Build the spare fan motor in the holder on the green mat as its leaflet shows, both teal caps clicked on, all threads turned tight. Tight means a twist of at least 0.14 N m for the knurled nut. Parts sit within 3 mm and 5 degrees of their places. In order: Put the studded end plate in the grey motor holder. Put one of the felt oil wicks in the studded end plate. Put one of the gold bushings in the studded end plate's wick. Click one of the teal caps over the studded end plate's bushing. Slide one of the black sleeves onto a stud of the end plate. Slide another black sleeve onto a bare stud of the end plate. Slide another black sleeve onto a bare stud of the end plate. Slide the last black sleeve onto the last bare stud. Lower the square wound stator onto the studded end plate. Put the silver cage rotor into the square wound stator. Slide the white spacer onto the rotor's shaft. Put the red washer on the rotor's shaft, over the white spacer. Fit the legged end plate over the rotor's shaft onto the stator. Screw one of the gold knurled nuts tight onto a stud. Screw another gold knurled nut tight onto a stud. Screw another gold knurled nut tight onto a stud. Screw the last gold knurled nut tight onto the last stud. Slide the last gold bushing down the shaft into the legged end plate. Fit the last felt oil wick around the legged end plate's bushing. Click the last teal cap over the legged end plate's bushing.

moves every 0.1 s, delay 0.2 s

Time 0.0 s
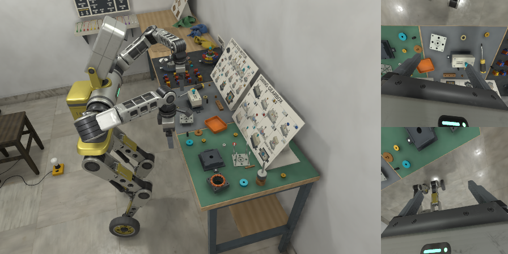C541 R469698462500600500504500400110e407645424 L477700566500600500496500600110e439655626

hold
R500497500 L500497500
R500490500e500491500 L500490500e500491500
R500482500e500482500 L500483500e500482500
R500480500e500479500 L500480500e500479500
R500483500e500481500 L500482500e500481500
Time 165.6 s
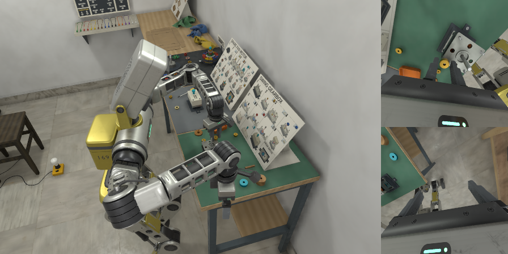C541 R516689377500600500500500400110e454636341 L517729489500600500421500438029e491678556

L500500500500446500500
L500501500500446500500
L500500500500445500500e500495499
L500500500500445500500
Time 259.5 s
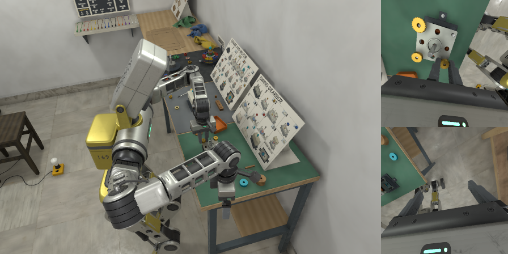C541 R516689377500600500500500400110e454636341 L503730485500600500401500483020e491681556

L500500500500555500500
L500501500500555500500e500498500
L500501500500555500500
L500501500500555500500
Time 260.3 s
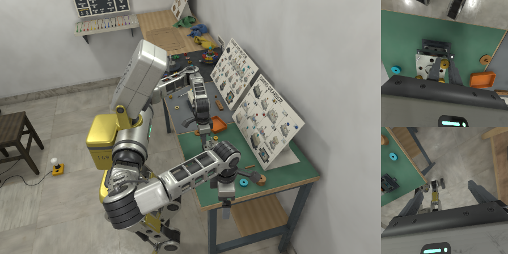C541 R516689377500600500500500400110e454636341 L503730485500600500494500600020e491682556

L500501500500554500500
L500501500500549500500
L500501500500541500500
L500501500500524500500
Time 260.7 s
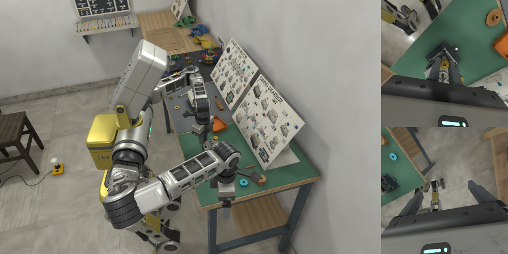C541 R516689377500600500500500400110e454636341 L503730485500600500570500572020e491682556

L500501500500508500500
hold
hold
L500501500500500500510
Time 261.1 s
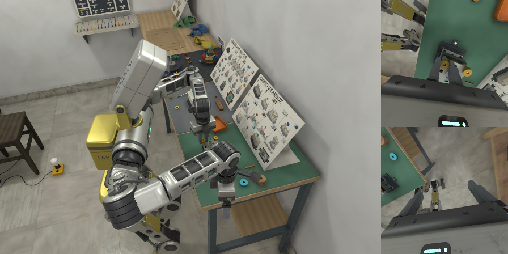C541 R516689377500600500500500400110e454636341 L503730485500600500592500540020e491683556

hold
hold
hold
L500499500500490500500
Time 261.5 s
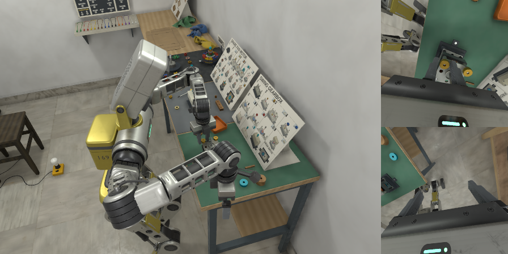C541 R516689377500600500500500400110e454636341 L503730485500600500592500539030e491683556

L500499500500473500500e500496500
L500500500500459500500
L500500500500451500500
L500500500500447500500
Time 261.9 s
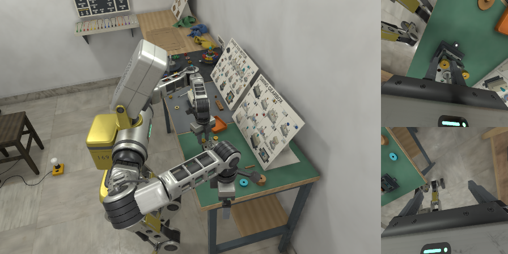C541 R516689377500600500500500400110e454636341 L503730485500600500578500562030e491682556

L500500500500445500500
L500500500500445500500
L500500500500445500500e500496500
L500500500500445500500
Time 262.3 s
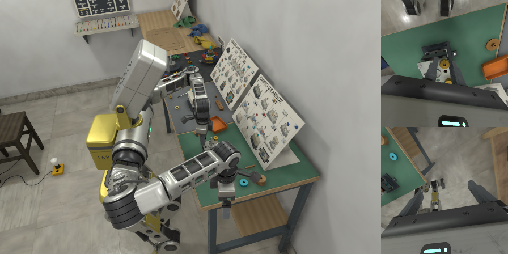C541 R516689377500600500500500400110e454636341 L503730485500600500508500600030e491682556

L500500500500445500500
L500500500500445500500
L500500500500445500500
L500500500500445500500
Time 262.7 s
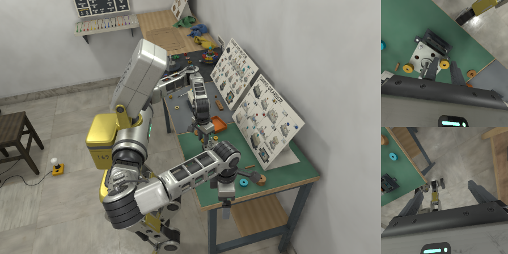C541 R516689377500600500500500400110e454636341 L503730485500600500431500573030e491681556

L500500500500445500500e500497500
L500500500500445500500
L500500500500445500500
L500500500500445500500
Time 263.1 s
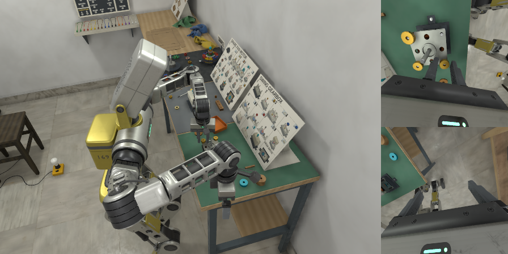C541 R516689377500600500500500400110e454636341 L503730485500600500400500497030e491681556

L500500500500445500500
L500500500500445500500e500497500
L500500500500445500500
L500500500500445500500
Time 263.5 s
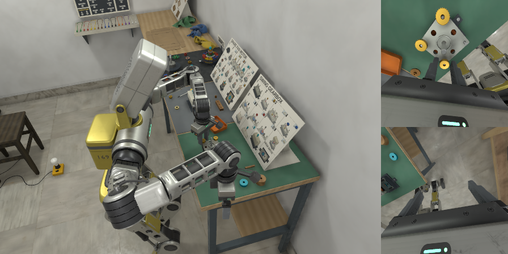C541 R516689377500600500500500400110e454636341 L503730485500600500435500424030e491681556

L500500500500446500500
L500500500500446500500
L500500500500445500500
L500500500500445500500e500496500
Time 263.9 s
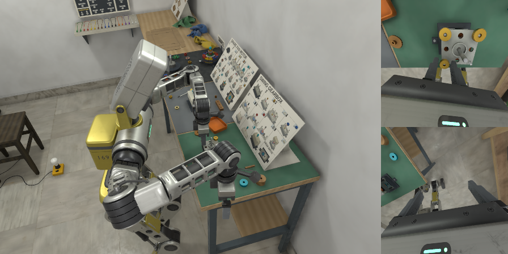C541 R516689377500600500500500400110e454636341 L503730485500600500513500401030e491680556

L500500500500445500500
L500500500501448500500
L500500500500454501500
L500500500500467500500
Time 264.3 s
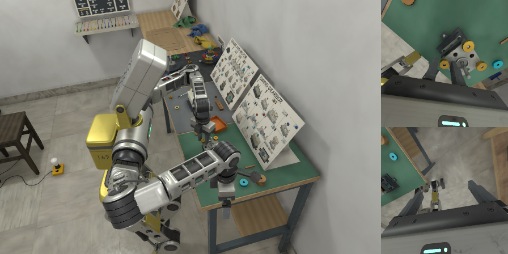C541 R516689377500600500500500400110e454636341 L503730485500600500582499443030e491680557

L500500500500485500500
hold
L500500500500500500500
hold
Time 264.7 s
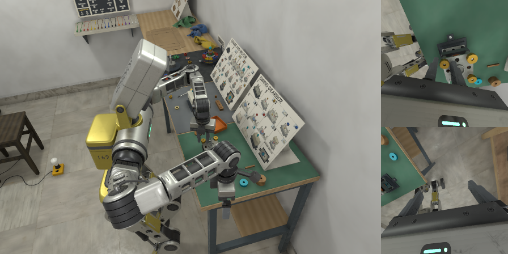C541 R516689377500600500500500400110e454636341 L503730485500600500598500479030e491680556

hold
L500500500500500500470
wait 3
L500500500500509500500
L500500500500526500500
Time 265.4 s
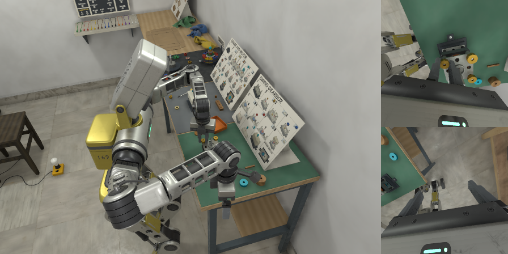C541 R516689377500600500500500400110e454636341 L503730485500600500598500479021e491680556

L500500500500541500500
L500500500500550500500e501497500
L500500500500554500500
L500500500500554500500
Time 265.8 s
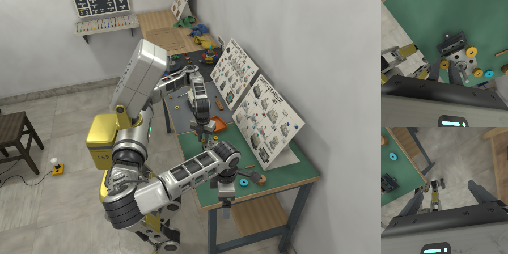C541 R516689377500600500500500400110e454636341 L503730485500600500584500446021e491680556

L500500500500554500500
L500500500500555500500
L500500500500555500500
L500500500500555500500
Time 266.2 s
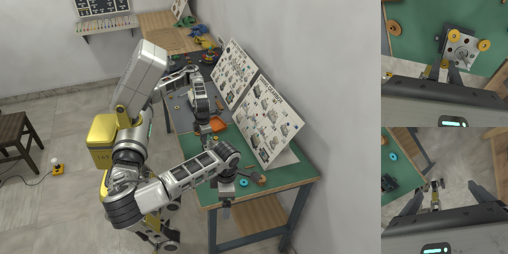C541 R516689377500600500500500400110e454636341 L503730485500600500518500402021e491680556

L500500500500555500500e500500500
L500500500500555500500
L500500500500555500500
L500500500500555500500
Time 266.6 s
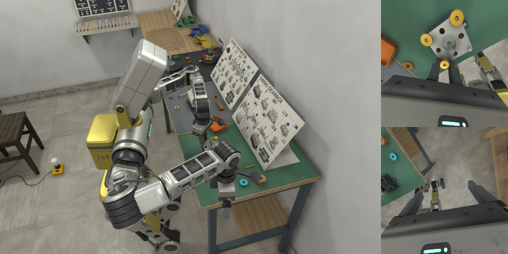C541 R516689377500600500500500400110e454636341 L503730485500600500439500421021e491681556

L500500500500555500500e500498500
L500500500500555500500
L500501500500555500500
L500501500500555500500
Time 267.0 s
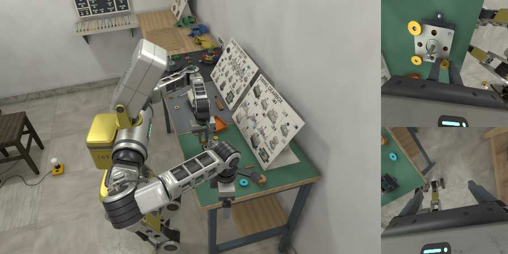C541 R516689377500600500500500400110e454636341 L503730485500600500400500493021e491681556

L500501500500555500500
L500501500500555500500
L500501500500555500500e500499500
L500501500500555500500
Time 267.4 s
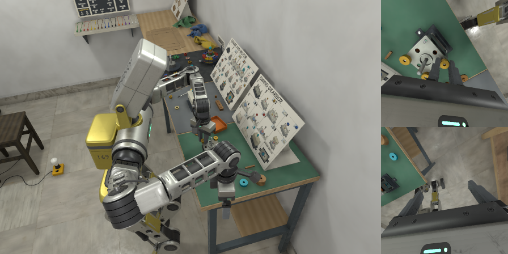C541 R516689377500600500500500400110e454635341 L503730485500600500428500570021e491682556

L500501500500555500500
L500501500500555500500
L500501500500555500500
L500501500500555500500e500499499
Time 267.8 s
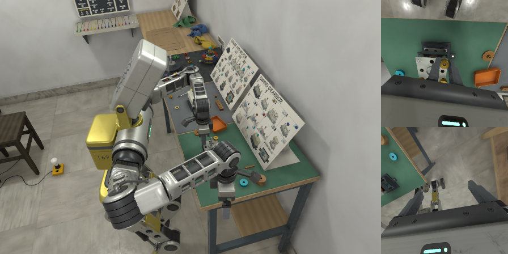C541 R516689377500600500500500400110e454636341 L503730485500600500504500600021e491682556

L500501500500552500500
L500501500500546500500
L500501500500533500500
L500501500500515500500
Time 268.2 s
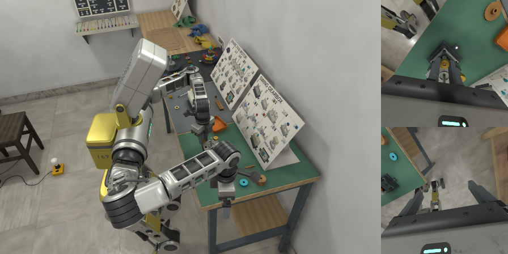C541 R516689377500600500500500400110e454635341 L503730485500600500576500565021e491682556

L500501500500504500500
hold
hold
L500501500500499500510
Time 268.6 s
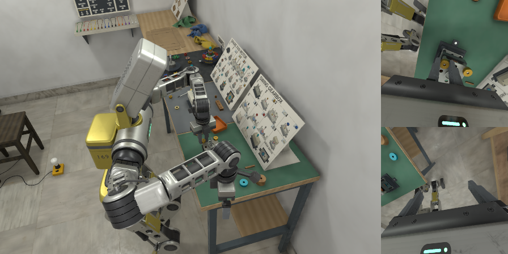C541 R516689377500600500500500400110e454635341 L503730485500600500592500539021e491682556

L500501500500499500508
hold
hold
L500499500500490500500
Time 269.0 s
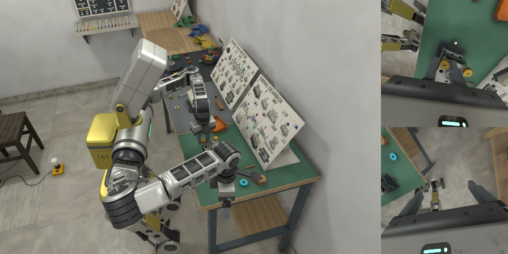C541 R516689377500600500500500400110e454635341 L503730485500600500592500539031e491682556

L500499500500473500500
L500500500500457500500
L500500500500448500500e500497501
L500500500500444500500
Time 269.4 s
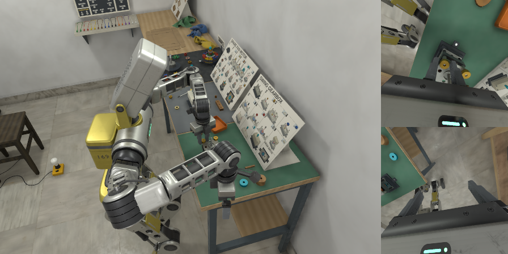C541 R516689377500600500500500400110e454635341 L503730485500600500583500556029e491682556

L500500500500442501500
L500500500500442501500
L500500500500442500500
L500500500500442500500e499497502
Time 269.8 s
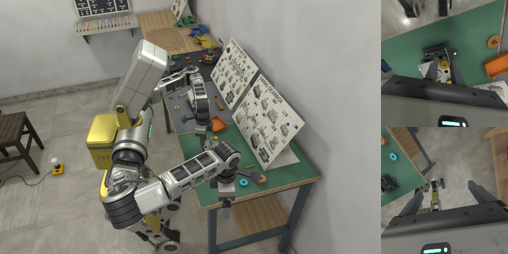C541 R516689377500600500500500400110e454636341 L503730485500600500514500599029e491682556

L500500500500442500500
L500500500500442500500
L500501500500442500500
L500500500500442500500
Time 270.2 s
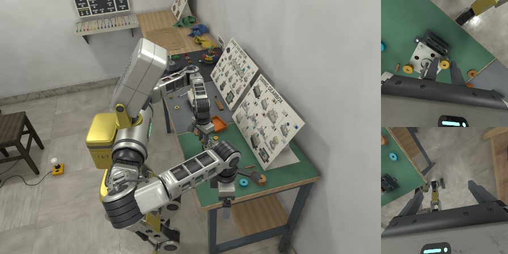C541 R516689377500600500500500400110e454635341 L503730485500600500432500573029e491681556

L500500500500442500500e500498500
L500500500500442500500
L500500500500442500500
L500500500500442500500
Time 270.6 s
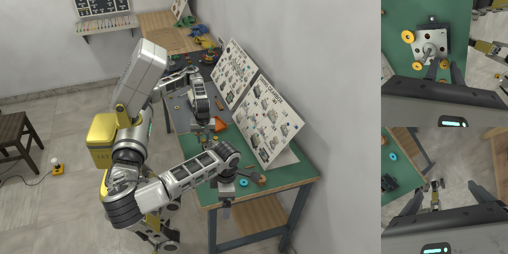C541 R516689377500600500500500400110e454635341 L503730485500600500400500494029e491681556

L500500500500442500500e500495501
L500500500500443500500
L500499500500443500500
L500499500500442501500
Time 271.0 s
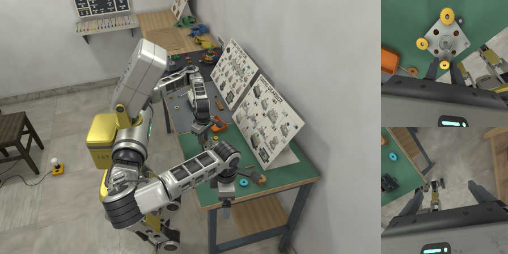C541 R516689377500600500500500400110e454636341 L503730485500600500442500419029e491681556

L500500500500442501500
L500501500501442500500
L500501500501442500500
L500500500500445500500
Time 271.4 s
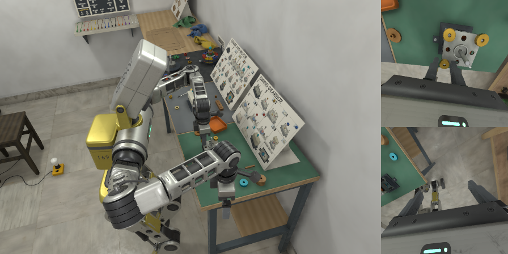C541 R516689377500600500500500400110e454636341 L503730485500600499526499403029e491680557

L500500500500451500500e500496501
L500500500500465500500
L500500500500484500500
hold
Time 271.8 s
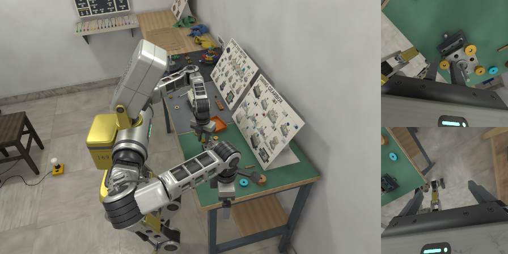C541 R516689377500600500500500400110e454636341 L503730485500600500584500446029e491680556

hold
L500499500500501500471
hold
L500500500
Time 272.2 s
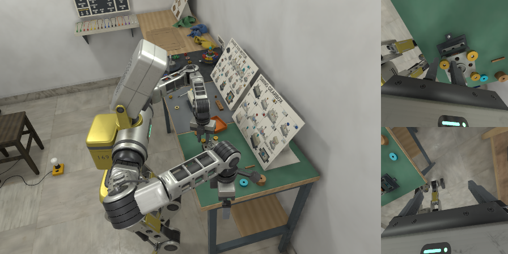C541 R516689377500600500500500400110e454636341 L503730485500600500594500466029e491680556

hold
L500500500500503500500
L500500500500518500500
L500500500500534500500
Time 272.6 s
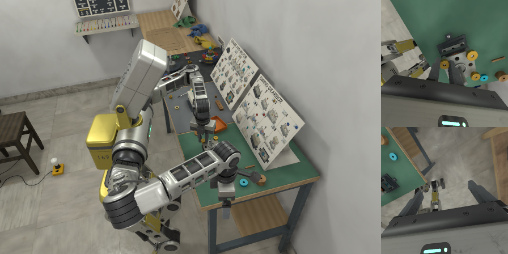C541 R516689377500600500500500400110e454636341 L503730485500600500594500466021e491680556

L500500500500546500500
L500500500500553500500
L500500500500555500500
L500500500500556500500e500499500
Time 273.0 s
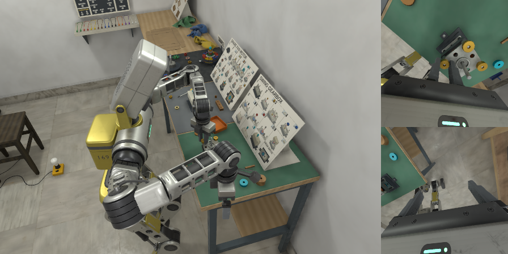C541 R516689377500600500500500400110e454636341 L503730485500600500569500428021e491680556

L500500500500556500500
L500500500500556500500
L500500500500556500500
L500500500500556500500
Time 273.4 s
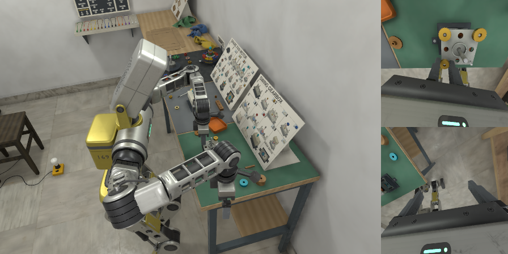C541 R516689377500600500500500400110e454636341 L503730485500600500491500400021e491680556

L500500500500555500500e500500500
L500500500500555500500
L500500500500556500500
L500500500500556500500
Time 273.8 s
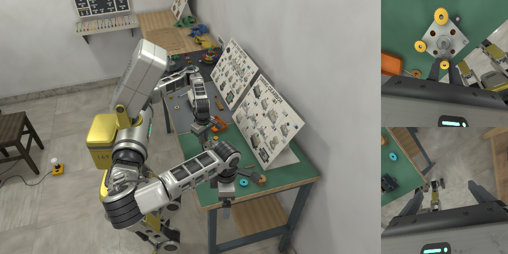C541 R516689377500600500500500400110e454636341 L503730485500600500419500441021e491681556

L500500500500556500500e500498500
L500500500500556500500
L500501500500556500500
L500501500500556500500
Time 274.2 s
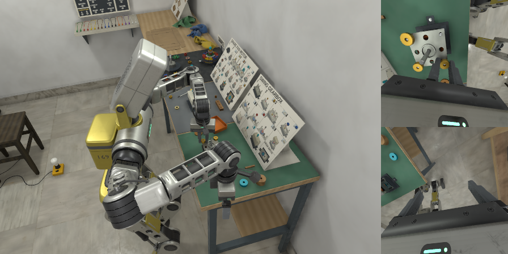C541 R516689377500600500500500400110e454636341 L503730485500600500402500522021e491681556

L500500500500556500500
L500500500500556500500
L500500500500556500500e500498500
L500500500500555500500
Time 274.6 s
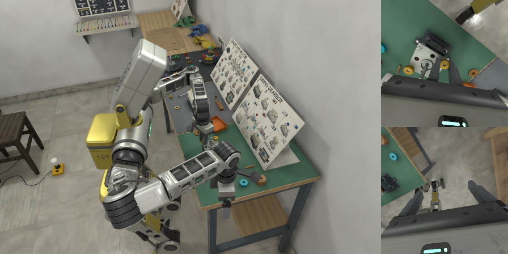C541 R516689377500600500500500400110e454636341 L503730485500600500452500588020e491682556

L500500500500551500500
L500500500500543500500
L500500500500526500500
hold
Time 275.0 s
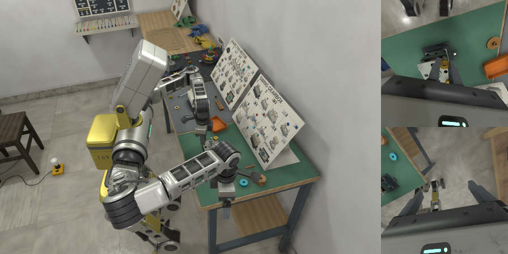C541 R516689377500600500500500400110e454636341 L503730485500600500530500595020e491682556

hold
hold
L500500500500508500500
L500500500500515500500
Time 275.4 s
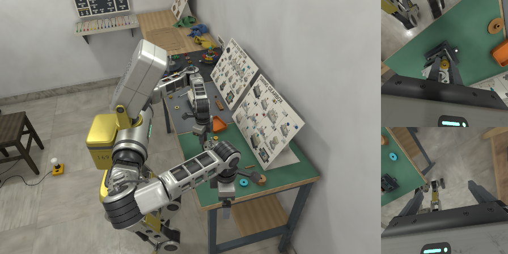C541 R516689377500600500500500400110e454636341 L503730485500600500551500586021e491682556

L500500500500511500500
hold
hold
L500500500500501500510
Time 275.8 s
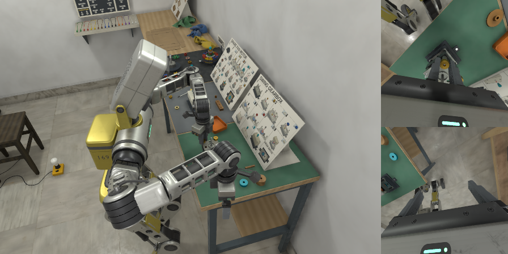C541 R516689377500600500500500400110e454636341 L503730485500600500562500578021e491682556

L500500500500501500507
hold
hold
hold
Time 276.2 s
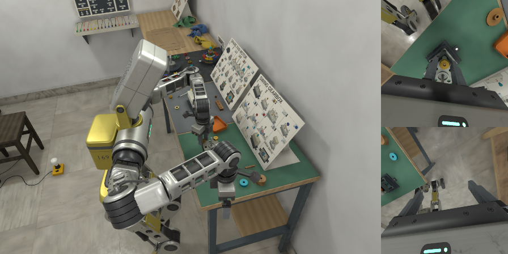C541 R516689377500600500500500400110e454636341 L503730485500600500563500578031e491682556

hold
L500489500500500500506
L499478503500498500500
L494475517500490500500
L488479532500481501500e475487527
